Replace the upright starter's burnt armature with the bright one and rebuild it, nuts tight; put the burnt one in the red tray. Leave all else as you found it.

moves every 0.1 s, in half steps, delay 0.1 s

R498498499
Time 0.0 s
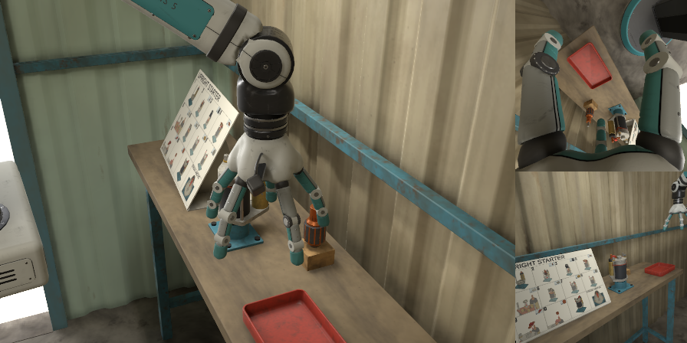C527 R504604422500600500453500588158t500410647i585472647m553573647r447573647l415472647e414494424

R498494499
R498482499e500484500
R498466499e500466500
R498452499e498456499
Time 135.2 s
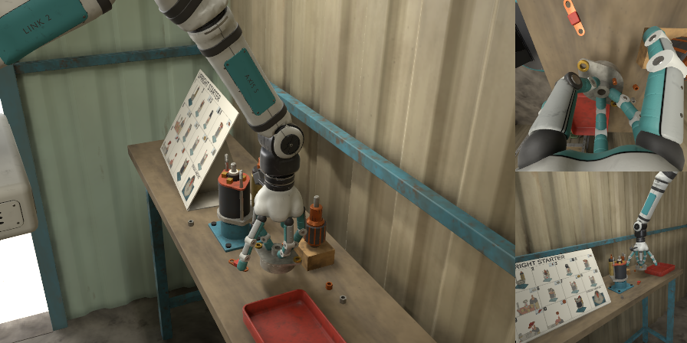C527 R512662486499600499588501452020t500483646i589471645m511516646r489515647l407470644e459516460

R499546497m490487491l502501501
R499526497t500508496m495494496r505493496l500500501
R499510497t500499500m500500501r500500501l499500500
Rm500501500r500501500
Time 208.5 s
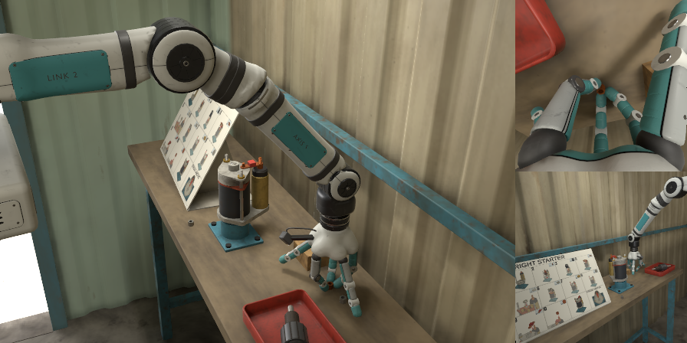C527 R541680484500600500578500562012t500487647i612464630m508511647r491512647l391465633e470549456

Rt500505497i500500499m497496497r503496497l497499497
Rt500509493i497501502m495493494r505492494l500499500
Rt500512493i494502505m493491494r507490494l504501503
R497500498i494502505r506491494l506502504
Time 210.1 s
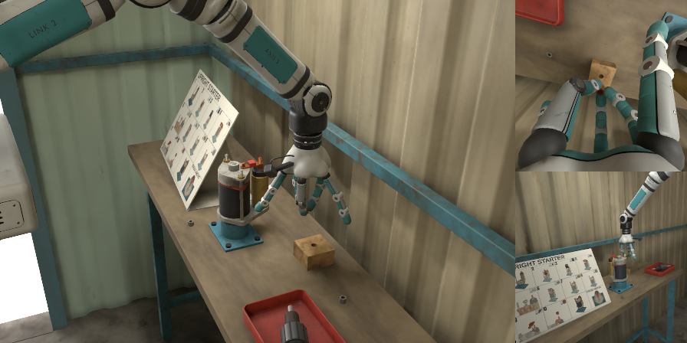C527 R526643507501600500523500597009t500488647i595469643m507509646r492511647l406469643e456517465

R448438581499460502500t500509495m495494496r505492495
R447440582499470502500t500508496m496496497r504494496l502501501
R445448586500484500500
R446456584
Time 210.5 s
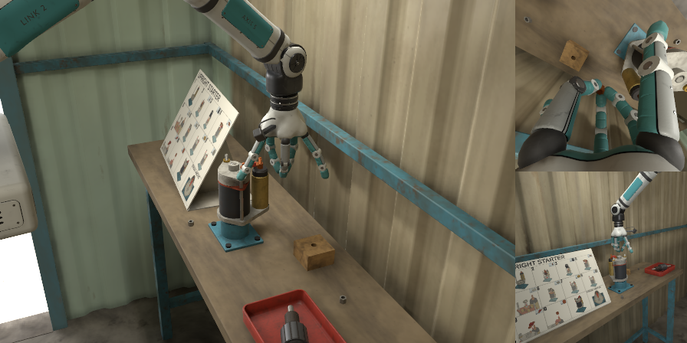C527 R514630525500600499493501600009t500488647i595469643m507509647r492511647l410470645e448510472

R451474571
R463492557502500501500
R478514531
R492526509
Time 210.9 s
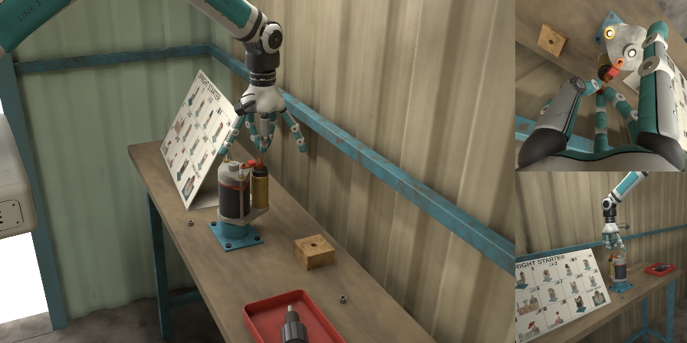C527 R504624542501600499491501600009t500488647i595469643m507510647r492511647l411471645e441510479

R499520497
hold
R498498496
hold
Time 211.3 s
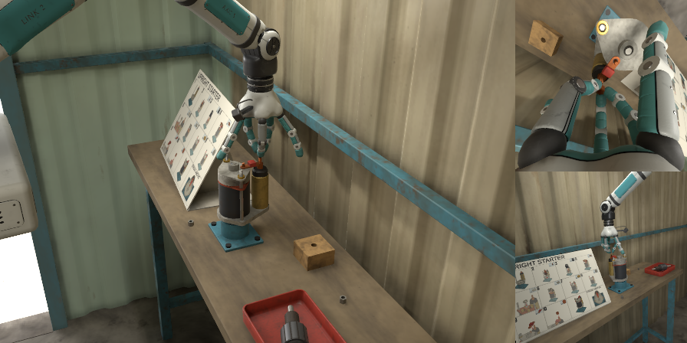C527 R503628543500600500491500600009t500488647i595469643m507510647r492511647l411471645e442512480

hold
hold
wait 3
R500498496
hold
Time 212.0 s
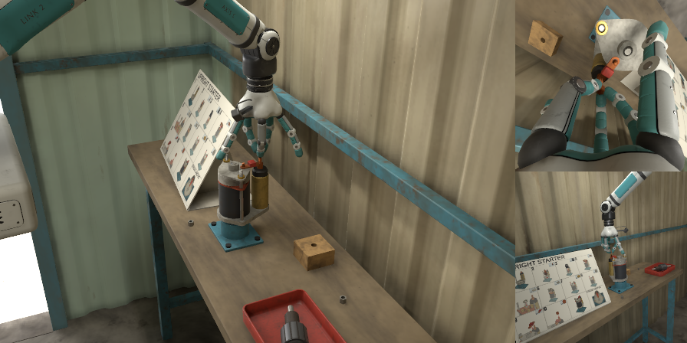C527 R503628543500600500491500600009t500488647i595469643m507510647r492511647l411471645e442512480

hold
R498496496
hold
hold
R498500496
